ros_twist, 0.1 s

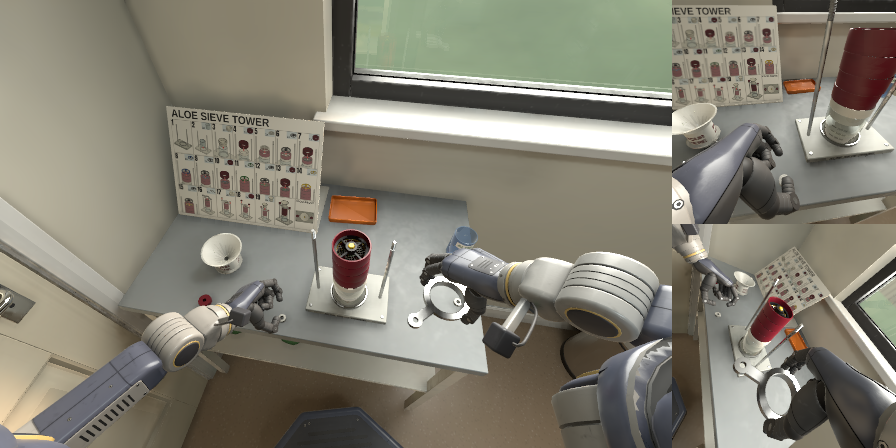R 310 -219 198, 3 0 -100, 87 49 3, 73, tips 15 4 124, 24 91 125, 6 92 125, -10 43 56, -22 42 51. L 375 91 47, -5 -57 -82, -100 8 0, 19, tips 17 -23 106, 17 -71 108, 7 -43 74, -10 -40 66, -21 -39 59. Base. Head -5 52. Camera 107 -7 683, 62 -5 -78, -9 -100 0

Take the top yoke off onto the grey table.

right_twist: {linear: {x: -0.002, y: -0.033, z: -0.114}, angular: {x: 0.03, y: 0.01, z: -0.47}}
right_gripper: {position: 0.058}
right_thumb: {thumb_x: 0.000, thumb_y: 0.000, thumb_z: 0.000}
right_index: {index_x: 0.000, index_y: 0.000, index_z: 0.000}
right_middle: {middle_x: 0.000, middle_y: 0.000, middle_z: 0.000}
right_ring: {ring_x: 0.000, ring_y: 0.000, ring_z: 0.000}
right_little: {little_x: 0.000, little_y: 0.000, little_z: 0.000}
left_twist: {linear: {x: 0.000, y: 0.000, z: 0.000}, angular: {x: 0.00, y: 0.00, z: 0.00}}
left_gripper: {position: 0.019}
left_thumb: {thumb_x: 0.000, thumb_y: 0.000, thumb_z: 0.000}
left_index: {index_x: 0.000, index_y: 0.000, index_z: 0.000}
left_middle: {middle_x: 0.000, middle_y: 0.000, middle_z: 0.000}
left_ring: {ring_x: 0.000, ring_y: 0.000, ring_z: 0.000}
left_little: {little_x: 0.000, little_y: 0.000, little_z: 0.000}
cmd_vel: {linear: {x: 0.000, y: 0.000}, angular: {z: 0.00}}
head: {pan: 0.00, tilt: 0.00}
